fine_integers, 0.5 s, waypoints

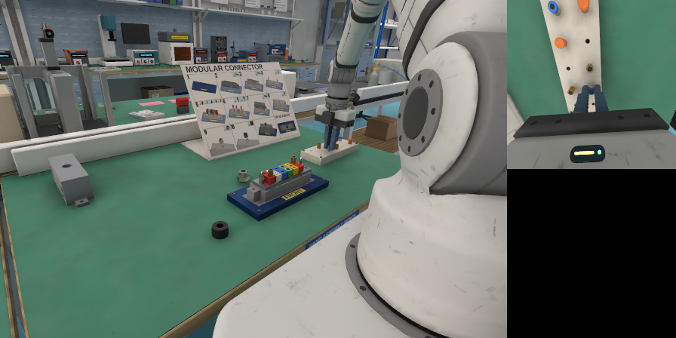R 494 -473 45, 0 0 -100, -100 -1 0, 11. Base. Camera 26 275 346, 67 -61 -42, -66 -75 4
49437,-47306,4504,-22340,22049,-35,1085,0,0,0

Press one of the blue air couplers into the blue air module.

49259,-46790,10976,-22338,22049,-17,0,-6,0,0
